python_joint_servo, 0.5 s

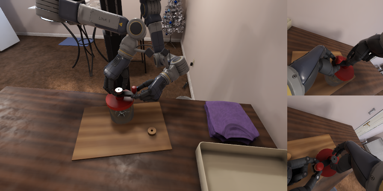R joints 4 107 -109 71 84 -102 129, 547 -78 173, 0 0 -100, 39 -92 0, 29, tips 15 25 124, 24 68 125, 6 69 125, -10 43 56, -22 42 51. L joints 8 37 -14 73 71 -72 13, 565 -19 151, -30 -86 -41, -95 33 0, 7, tips 16 -31 124, 15 -61 125, 6 -45 63, -10 -43 56, -22 -42 51. Torso joints 596. Base. Camera 1004 -111 556, -70 21 -68, 29 96 0
right.servo_j([0.062, 1.862, -1.901, 1.235, 1.460, -1.786, 2.252])
right.gripper.move(0.029)
right.move_thumb(0.015, 0.025, 0.124)
right.move_index(0.024, 0.068, 0.125)
right.move_middle(0.006, 0.069, 0.125)
right.move_ring(-0.010, 0.043, 0.056)
right.move_little(-0.022, 0.042, 0.051)
left.servo_j([0.137, 0.647, -0.250, 1.280, 1.241, -1.263, 0.229])
left.gripper.move(0.007)
left.move_thumb(0.016, -0.031, 0.124)
left.move_index(0.015, -0.061, 0.125)
left.move_middle(0.006, -0.045, 0.063)
left.move_ring(-0.010, -0.043, 0.056)
left.move_little(-0.022, -0.042, 0.051)
torso.move(0.596)
base.move(0.000, 0.000, 0.000)

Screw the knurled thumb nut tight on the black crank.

right.servo_j([0.432, 1.886, -1.771, 1.658, 1.214, -1.267, 1.524])
right.gripper.move(0.037)
right.move_thumb(0.015, 0.021, 0.124)
right.move_index(0.024, 0.072, 0.125)
right.move_middle(0.006, 0.071, 0.125)
right.move_ring(-0.010, 0.041, 0.062)
right.move_little(-0.021, 0.040, 0.058)
left.servo_j([0.137, 0.649, -0.250, 1.279, 1.242, -1.265, 0.229])
left.gripper.move(0.000)
left.move_thumb(0.021, -0.069, 0.106)
left.move_index(0.024, -0.022, 0.101)
left.move_ring(-0.011, -0.043, 0.056)
